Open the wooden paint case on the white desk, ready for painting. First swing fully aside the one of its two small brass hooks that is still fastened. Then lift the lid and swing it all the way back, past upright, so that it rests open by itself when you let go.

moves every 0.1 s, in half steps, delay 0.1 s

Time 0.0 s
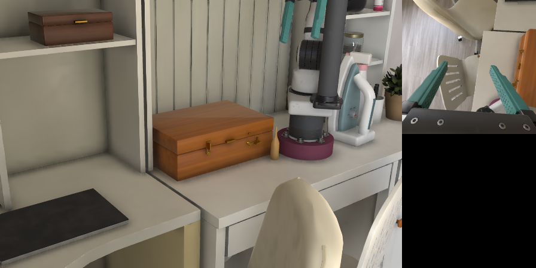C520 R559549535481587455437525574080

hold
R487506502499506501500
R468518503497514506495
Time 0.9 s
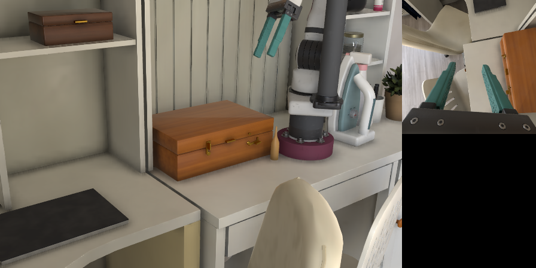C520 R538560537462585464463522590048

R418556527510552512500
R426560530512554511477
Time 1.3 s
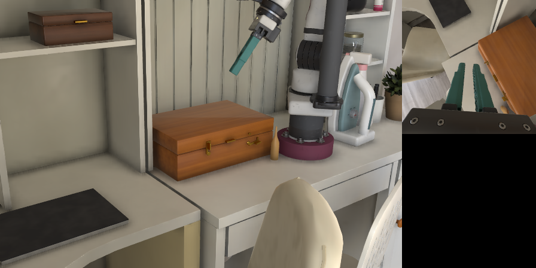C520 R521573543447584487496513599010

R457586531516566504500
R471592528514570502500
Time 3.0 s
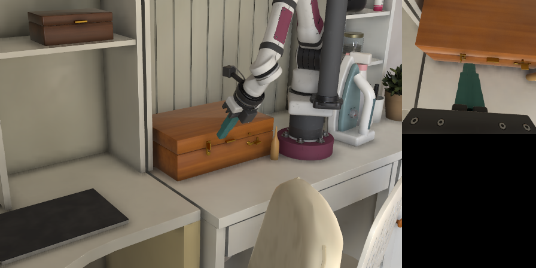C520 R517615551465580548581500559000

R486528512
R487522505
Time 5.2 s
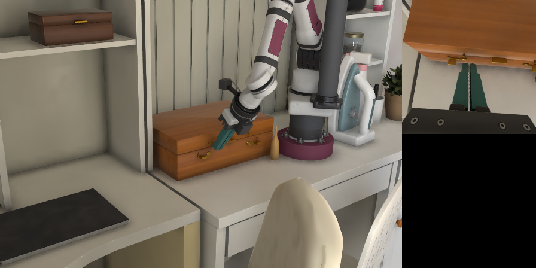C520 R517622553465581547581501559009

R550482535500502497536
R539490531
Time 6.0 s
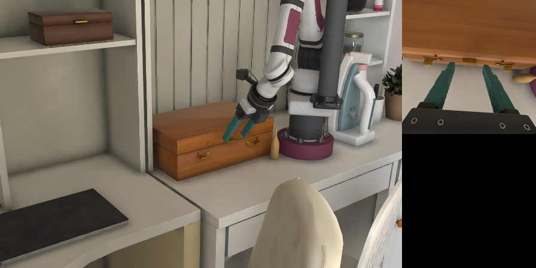C520 R527619561466582547581500558052

R492520512500500500489
R491522513
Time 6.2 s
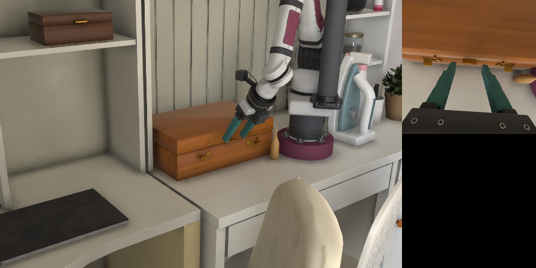C520 R526620562466582547581500558042

R493518510
hold
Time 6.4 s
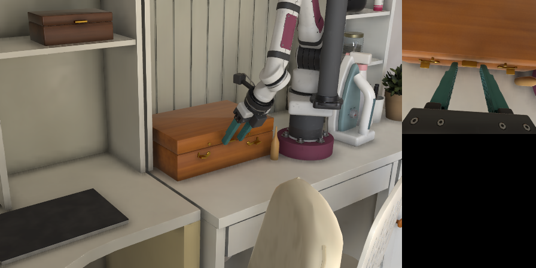C520 R525623564466582547581500558041

R499502501
hold
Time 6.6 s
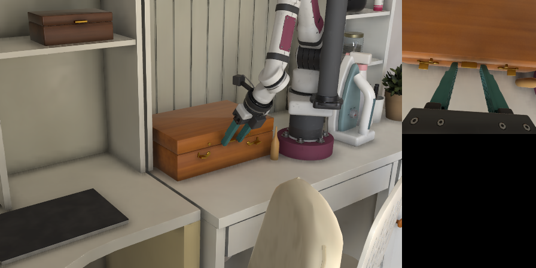C520 R525623564466582547581500558041

R500500500500500500460
hold
hold
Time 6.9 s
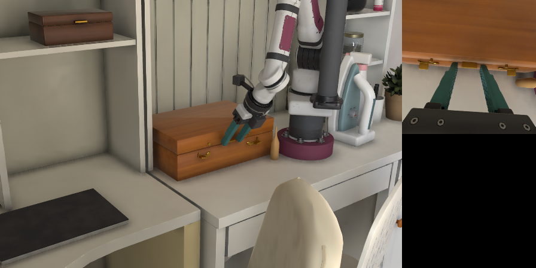C520 R525623564466582547581500558041

hold
hold
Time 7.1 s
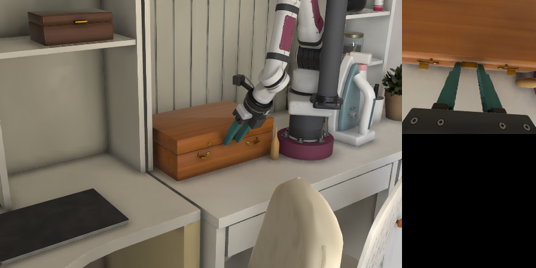C520 R525623564466582547581500558030

hold
R500494500
R499480501
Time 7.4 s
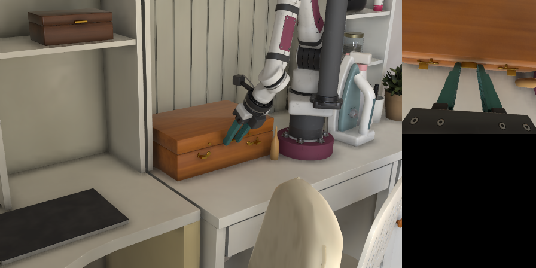C520 R525623564466582547581500558030

R497464503
R496452504
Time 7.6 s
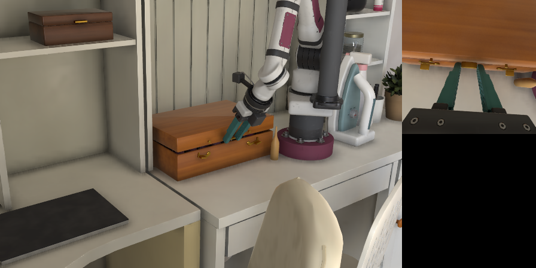C520 R525621564467582546581500558030

R492442509
R489430515
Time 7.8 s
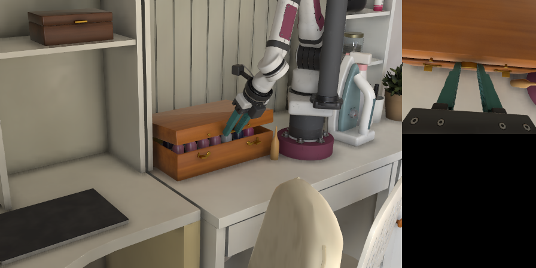C520 R525616565467582546581499559030

R484420520
R479412529
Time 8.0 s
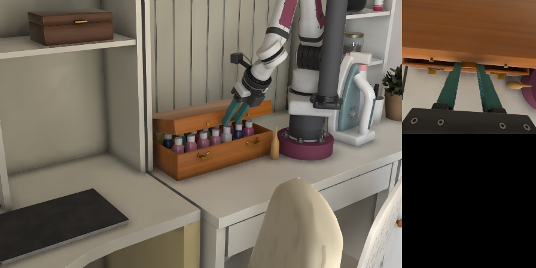C520 R524608566467583546581499559030

R472410539
R467412548506500505500
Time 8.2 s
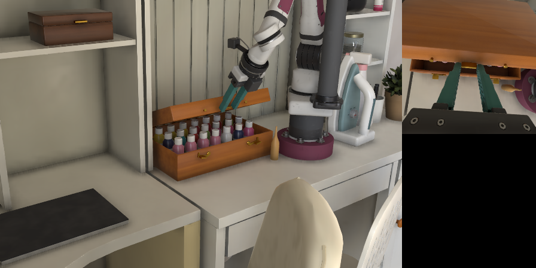C520 R521599569467583546581499559030

R460416555510500509500
R455420564516500512500
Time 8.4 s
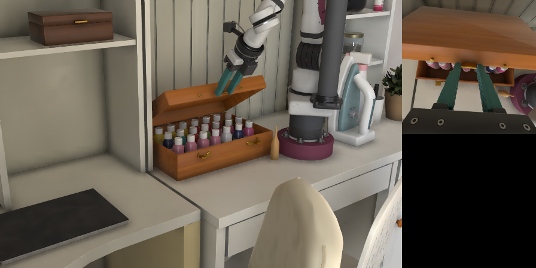C520 R518590574466582547581500559030

R449428573520500516500
R445436577525502517500
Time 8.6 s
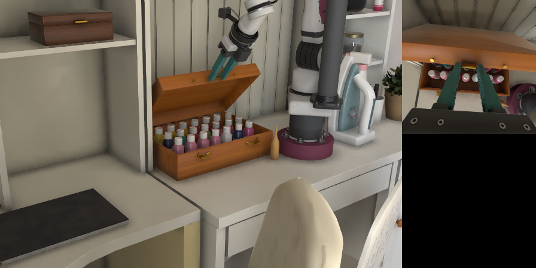C520 R513581580463578550581500559030

R443444583526502519500
R438454587528500520500
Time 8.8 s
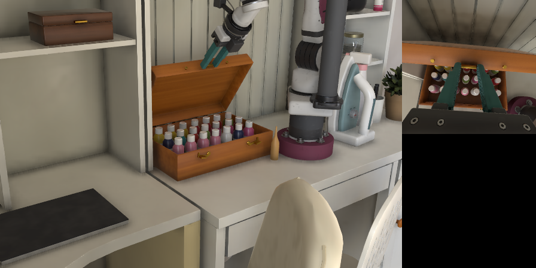C520 R506573590458570558581500559030

R440466586525500517500
R444476582520500513500
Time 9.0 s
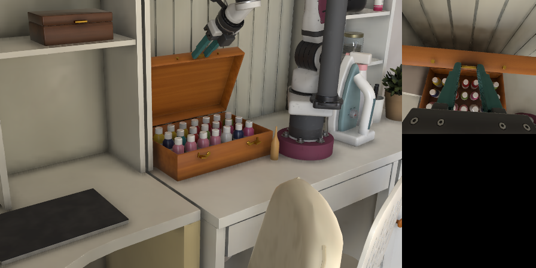C520 R501570597455564562581500559030

R448486574515500511500
R456494565512500508500
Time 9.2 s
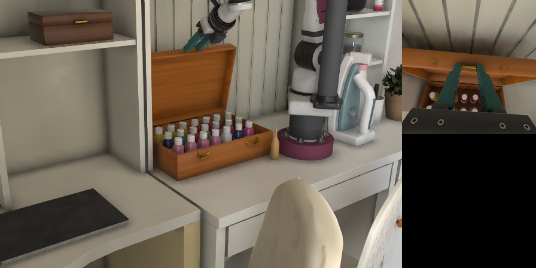C520 R495568605452559565581500559029

R464498554
R471502544
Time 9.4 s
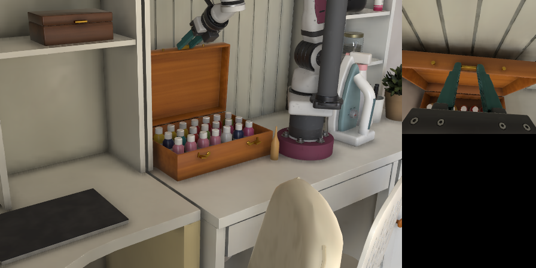C520 R491568611451556567581500559030

R477502533
R485502522
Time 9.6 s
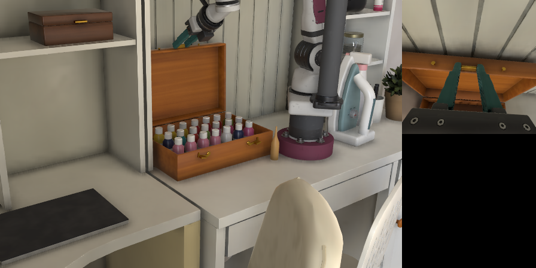C520 R488568615451556567581500559030

R492502514
R496500507
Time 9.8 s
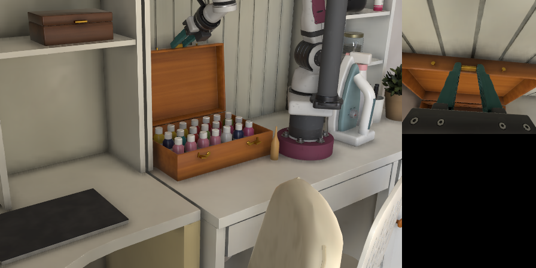C520 R486568617451556567581500559030

hold
hold
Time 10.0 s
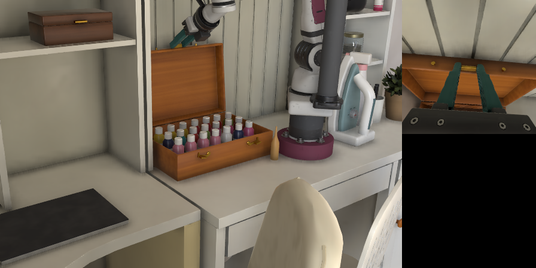C520 R486568618451556567581500559030

R500500500500500500500
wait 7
R500500500500500500510
hold
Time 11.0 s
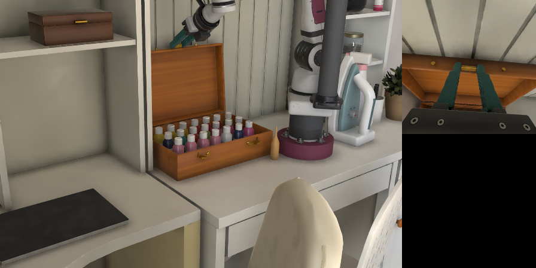C520 R486568618451555567581500559030

hold
hold
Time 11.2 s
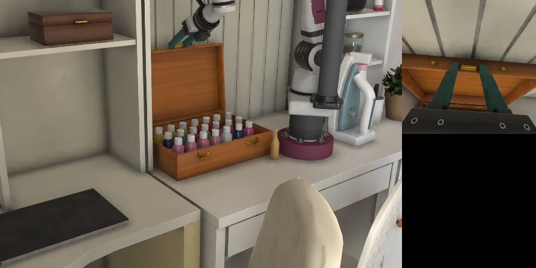C520 R486568618451555567581500559040

R500500500500500500508
R505494491501500501500
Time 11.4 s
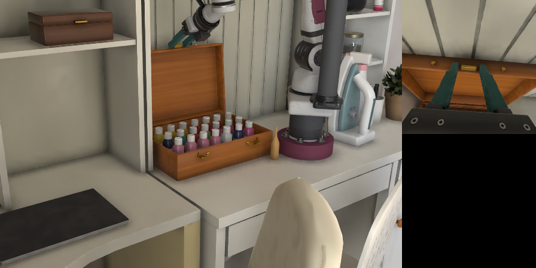C520 R486568618451555567581500559046

R516486480501502501513
R525480464
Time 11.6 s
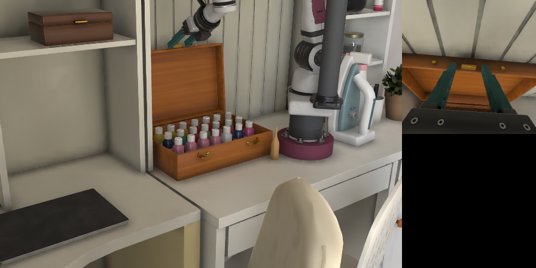C520 R488567616451555568581500559061

R533476452500500500512
R537478445
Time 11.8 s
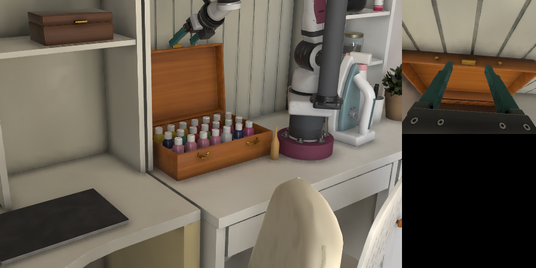C520 R490565612451555568581500559068

R539480443500500500507
R535484450
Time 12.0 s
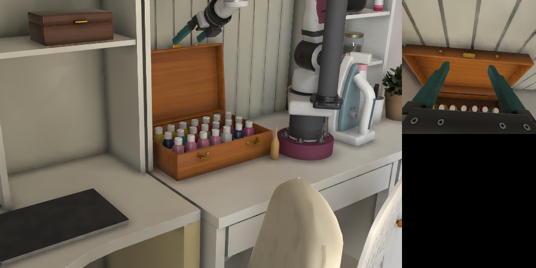C520 R494563607450554568581501559079

R529488459
R519494474
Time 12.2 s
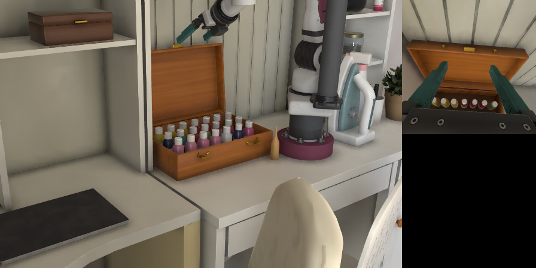C520 R498561602450554568581501559080

R508498488
hold
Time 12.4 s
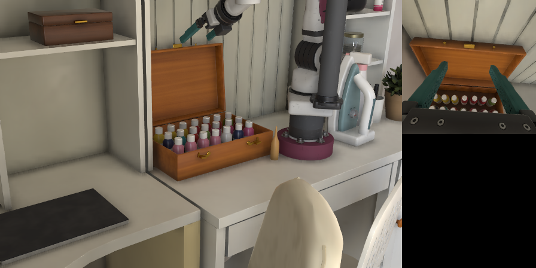C520 R500561599450554568581501559080

hold
hold
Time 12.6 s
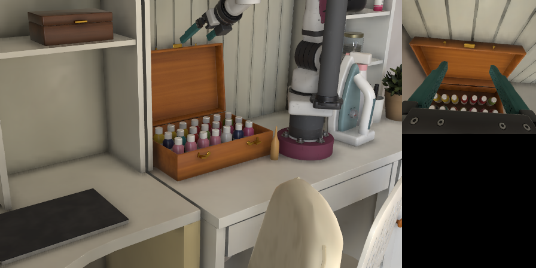C520 R500561599450554568581501559080

hold
hold
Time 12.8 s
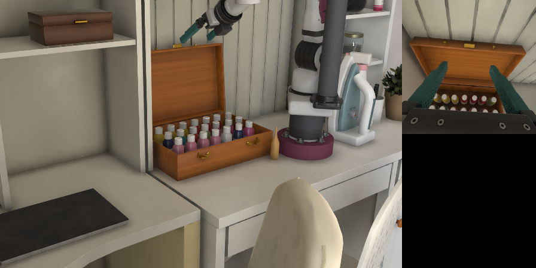C520 R500561599451554568581500559080

hold
hold
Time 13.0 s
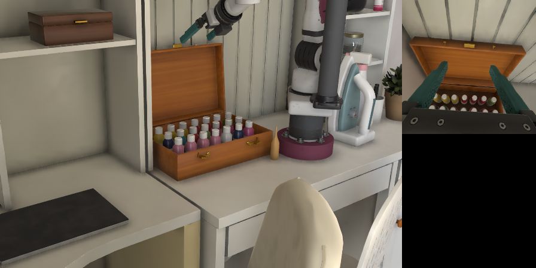C520 R500561599451554568581500559080

hold
hold
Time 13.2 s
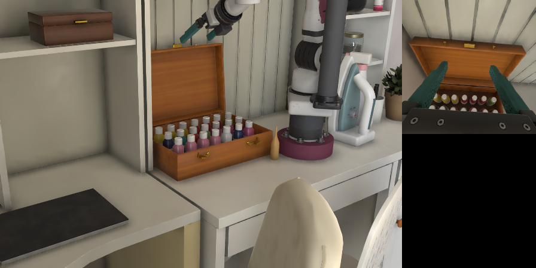C520 R500561599451554568581500559080

done
